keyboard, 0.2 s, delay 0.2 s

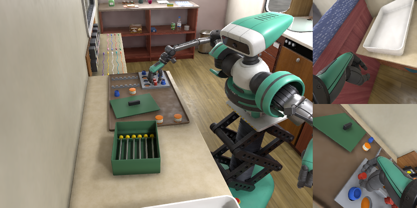R -5 739 1423, 0 100 -1, -94 0 -35, 24, tips 15 27 124, 24 65 125, 6 65 125, -10 42 56, -22 41 51. L 425 574 476, 0 100 0, 52 0 86, 4, tips 15 -33 124, 16 -61 125, 6 -43 74, -10 -40 66, -21 -39 60. Base. Camera 779, 0 54 84, 100 0 0

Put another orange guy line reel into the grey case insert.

R> r11 s2 e1 z6 ring 0 -1 0 L> x1
